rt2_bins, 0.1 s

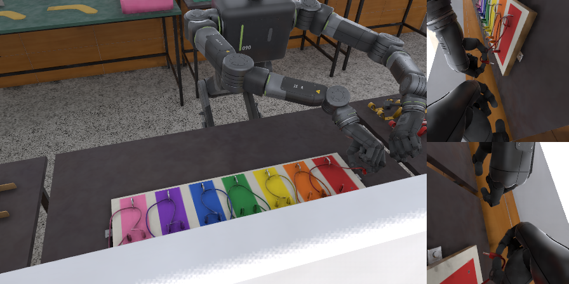R 738 89 84, 54 -29 -79, 73 62 27, 0, tips 18 35 107, 19 55 108, 6 45 63, -10 43 56, -22 42 51. L 732 246 85, 69 15 -71, -21 98 0, 13, tips 18 -27 106, 18 -66 108, 6 -44 74, -10 -40 66, -21 -40 59. Base. Camera 1248 -473 748, -74 19 -65, 26 97 -1

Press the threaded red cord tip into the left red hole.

0 129 126 128 117 124 137 255 128 128 128 128 128 128 128 128 128 128 128 128 128 128 128 128 128 128 128 128 128 222 128 128 128 128 128 128 128 128 128 128 128 128 128 128 128 128 128 128
